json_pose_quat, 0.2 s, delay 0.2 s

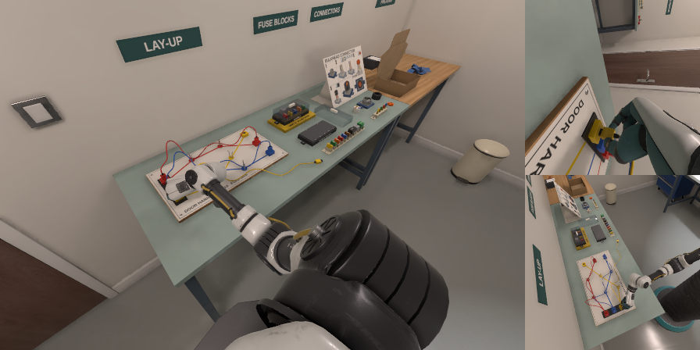R 618 -276 55, 71 -17 -68, 25 97 3, 4, tips 14 35 123, 15 63 124, 7 45 62, -10 43 56, -22 42 51. Base. Head -52 45. Camera 40 -66 680, 43 -55 -71, -79 -62 0
{"arm": {"position": [0.618, -0.276, 0.055], "rotation": [0.399, 0.121, 0.908, -0.039], "gripper": 0.004, "thumb": [0.014, 0.035, 0.123], "index": [0.015, 0.063, 0.124], "middle": [0.007, 0.045, 0.062], "ring": [-0.010, 0.043, 0.056], "little": [-0.022, 0.042, 0.051]}, "base": [0.000, 0.000, 0.000], "head": [-0.908, 0.793]}

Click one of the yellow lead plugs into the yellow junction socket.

{"arm": {"position": [0.620, -0.274, 0.057], "rotation": [0.390, 0.051, 0.918, -0.056], "gripper": 0.000, "thumb": [0.019, 0.047, 0.119], "index": [0.018, 0.046, 0.119], "middle": [0.007, 0.044, 0.063], "little": [-0.022, 0.041, 0.051]}, "head": [-0.905, 0.793]}
